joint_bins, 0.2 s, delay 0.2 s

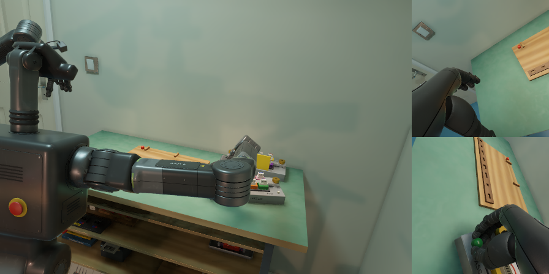R joints 61 98 -55 93 128 -67 -66, 393 -501 55, 0 0 -100, 60 80 0, 10, tips 14 34 124, 24 58 125, 6 58 125, -10 41 60, -22 40 54. L joints 132 36 -62 111 96 -115 75, 385 124 361, 0 0 -100, -100 0 0, 96, tips 15 12 123, 21 -106 124, 4 -106 125, -13 -107 122, -28 -104 102. Torso joints 174. Base. Camera -558 -544 598, 93 10 -34, 14 -99 9

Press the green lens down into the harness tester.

128 128 129 128 128 127 128 0 128 129 127 128 128 128 128 128 127 128 129 126 128 128 127 128 128 128 128 128 128 128 255 128 128 128 128 128 128 128 128 128 128 128 128 128 128 128 128 128 128 128
